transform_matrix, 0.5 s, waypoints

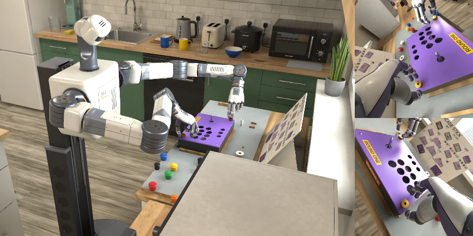R 422 182 100, 0 0 -100, 91 41 0, 40, tips 15 19 125, 24 74 125, 6 74 125, -9 41 66, -21 39 60. L 588 449 113, 0 0 -100, -7 100 0, 30, tips 16 -24 124, 24 -69 125, 6 -70 125, -10 -41 61, -21 -39 56. Camera 795 -1181 897, -26 85 -45, 95 30 2
right matrix: -0.408 0.913 0.003 0.422 0.913 0.408 0.002 0.182 0.000 0.004 -1.000 0.100; gripper: 0.040; thumb: 0.015 0.019 0.125; index: 0.024 0.074 0.125; middle: 0.006 0.074 0.125; ring: -0.009 0.041 0.066; little: -0.021 0.039 0.060
left matrix: -0.997 -0.075 0.001 0.588 -0.075 0.997 0.000 0.449 -0.001 0.000 -1.000 0.113; gripper: 0.030; thumb: 0.016 -0.024 0.124; index: 0.024 -0.069 0.125; middle: 0.006 -0.070 0.125; ring: -0.010 -0.041 0.061; little: -0.021 -0.039 0.056

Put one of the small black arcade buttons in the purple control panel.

right matrix: -0.496 0.868 0.004 0.521 0.868 0.496 0.000 0.094 -0.002 0.003 -1.000 0.086; gripper: 0.039; thumb: 0.015 0.020 0.125; index: 0.023 0.074 0.125; middle: 0.006 0.073 0.125; ring: -0.010 0.041 0.066; little: -0.021 0.040 0.060
left matrix: -0.837 -0.546 0.001 0.584 -0.546 0.837 0.000 0.516 0.000 -0.001 -1.000 0.158; middle: 0.006 -0.069 0.125; ring: -0.010 -0.041 0.065; little: -0.021 -0.039 0.058
